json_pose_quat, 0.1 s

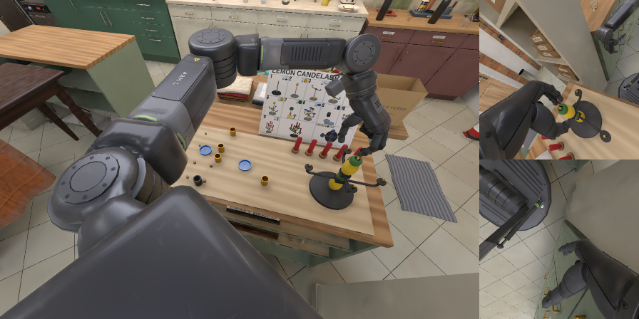R 38 -297 735, -86 -17 -48, 50 -9 -86, 96, tips 15 -12 123, 24 105 124, 6 106 125, -10 40 66, -21 39 60. L 491 51 1094, 0 0 -100, 4 100 0, 43, tips 15 -18 124, 24 -76 125, 7 -76 125, -10 -41 61, -21 -40 55. Base. Head 44 53. Camera 44 50 1459, 43 42 -80, 69 -72 0
{"right": {"position": [0.038, -0.297, 0.735], "rotation": [0.284, -0.608, -0.611, 0.421], "gripper": 0.096, "thumb": [0.015, -0.012, 0.123], "index": [0.024, 0.105, 0.124], "middle": [0.006, 0.106, 0.125], "ring": [-0.010, 0.040, 0.066], "little": [-0.021, 0.039, 0.060]}, "left": {"position": [0.491, 0.051, 1.094], "rotation": [0.002, 0.019, 1.000, 0.001], "gripper": 0.043, "thumb": [0.015, -0.018, 0.124], "index": [0.024, -0.076, 0.125], "middle": [0.007, -0.076, 0.125], "ring": [-0.010, -0.041, 0.061], "little": [-0.021, -0.040, 0.055]}, "base": [0.000, 0.000, 0.000], "head": [0.767, 0.928]}

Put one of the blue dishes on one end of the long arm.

{"right": {"position": [0.038, -0.296, 0.735], "rotation": [0.283, -0.608, -0.610, 0.422], "index": [0.023, 0.106, 0.124], "little": [-0.022, 0.039, 0.061]}, "left": {"position": [0.459, 0.099, 1.084], "rotation": [-0.002, 0.052, 0.999, -0.001], "gripper": 0.068, "thumb": [0.015, -0.004, 0.124], "index": [0.024, -0.088, 0.125], "middle": [0.007, -0.089, 0.125], "ring": [-0.010, -0.039, 0.064], "little": [-0.021, -0.039, 0.058]}}
